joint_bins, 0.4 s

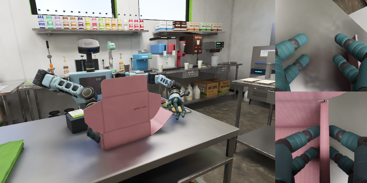R joints 111 18 -122 73 -106 46 -24, 708 -92 41, 71 3 -70, 5 -100 0, 6, tips 18 -7 130, 19 15 130, -19 14 129, -19 -13 128. L joints 89 61 -91 73 -56 34 -77, 692 327 54, 72 -47 -51, 2 -72 69, 37, tips 19 27 131, 19 -27 131, -19 -27 131, -19 27 131. Torso joints 570. Base. Camera 1343 -209 390, -88 41 -24, 43 90 -5

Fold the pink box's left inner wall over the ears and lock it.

128 128 128 128 128 128 128 0 128 128 128 128 128 128 128 128 128 128 128 128 137 122 116 141 118 114 153 113 128 133 128 128 123 128 128 122 129 128 134 128 128 128 128 128
